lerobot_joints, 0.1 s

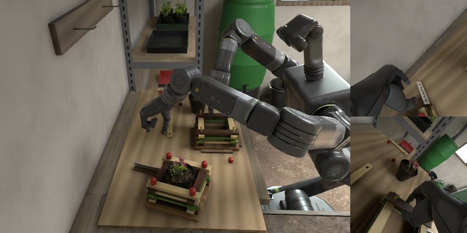R joints 142 -2 -114 87 -58 108 -16, 461 -21 93, -2 0 -100, -1 -100 0, 8, tips 16 31 124, 16 62 126, 7 45 62, -10 43 56, -22 42 51. L joints 139 41 -107 78 99 -66 23, 660 228 184, 0 0 -100, -97 25 0, 21, tips 15 -22 124, 15 -72 125, 6 -43 74, -10 -40 66, -21 -39 59. Torso joints 120. Base. Camera 564 981 709, 4 -85 -53, -100 -3 -2
{"right_j1.pos": 142.3, "right_j2.pos": -1.8, "right_j3.pos": -113.8, "right_j4.pos": 86.8, "right_j5.pos": -58.4, "right_j6.pos": 108.1, "right_j7.pos": -16.0, "right_grip.pos": 8, "right_thumb_x.pos": 15.9, "right_thumb_y.pos": 31.1, "right_thumb_z.pos": 124.2, "right_index_x.pos": 15.9, "right_index_y.pos": 62.5, "right_index_z.pos": 125.7, "right_middle_x.pos": 6.6, "right_middle_y.pos": 44.9, "right_middle_z.pos": 62.4, "right_ring_x.pos": -10.4, "right_ring_y.pos": 42.9, "right_ring_z.pos": 56.0, "right_little_x.pos": -22.1, "right_little_y.pos": 42.0, "right_little_z.pos": 50.6, "left_j1.pos": 138.6, "left_j2.pos": 40.8, "left_j3.pos": -106.8, "left_j4.pos": 77.6, "left_j5.pos": 99.2, "left_j6.pos": -66.1, "left_j7.pos": 22.7, "left_grip.pos": 21, "left_thumb_x.pos": 15.4, "left_thumb_y.pos": -22.1, "left_thumb_z.pos": 124.4, "left_index_x.pos": 15.3, "left_index_y.pos": -72.0, "left_index_z.pos": 125.4, "left_middle_x.pos": 5.8, "left_middle_y.pos": -43.1, "left_middle_z.pos": 74.1, "left_ring_x.pos": -9.8, "left_ring_y.pos": -40.3, "left_ring_z.pos": 66.0, "left_little_x.pos": -21.4, "left_little_y.pos": -39.2, "left_little_z.pos": 59.4, "t1.pos": 120.1, "forward.pos": 0.0, "left.pos": 0.0, "turn_left.pos": 0.0}

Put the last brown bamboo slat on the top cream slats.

{"right_j1.pos": 142.4, "right_j2.pos": -1.8, "right_j3.pos": -113.7, "right_j4.pos": 86.7, "right_j5.pos": -58.3, "right_j6.pos": 108.2, "right_j7.pos": -16.1, "right_grip.pos": 7, "right_thumb_x.pos": 16.4, "right_thumb_y.pos": 30.5, "right_thumb_z.pos": 124.3, "right_index_x.pos": 15.9, "right_index_y.pos": 62.5, "right_index_z.pos": 125.7, "right_middle_x.pos": 6.5, "right_middle_y.pos": 45.1, "right_middle_z.pos": 63.2, "right_ring_x.pos": -10.7, "right_ring_y.pos": 42.4, "right_ring_z.pos": 55.8, "right_little_x.pos": -21.7, "right_little_y.pos": 42.0, "right_little_z.pos": 50.5, "left_j1.pos": 138.6, "left_j2.pos": 40.8, "left_j3.pos": -106.8, "left_j4.pos": 77.6, "left_j5.pos": 99.2, "left_j6.pos": -66.1, "left_j7.pos": 22.7, "left_grip.pos": 22, "left_thumb_x.pos": 15.6, "left_thumb_y.pos": -22.6, "left_thumb_z.pos": 124.5, "left_index_x.pos": 15.1, "left_index_y.pos": -71.5, "left_index_z.pos": 125.3, "left_middle_x.pos": 5.7, "left_middle_y.pos": -43.2, "left_middle_z.pos": 74.3, "left_ring_x.pos": -9.9, "left_ring_y.pos": -40.5, "left_ring_z.pos": 66.4, "left_little_x.pos": -21.1, "left_little_y.pos": -39.2, "left_little_z.pos": 59.5, "t1.pos": 120.1, "forward.pos": 0.0, "left.pos": -0.1, "turn_left.pos": 0.0}
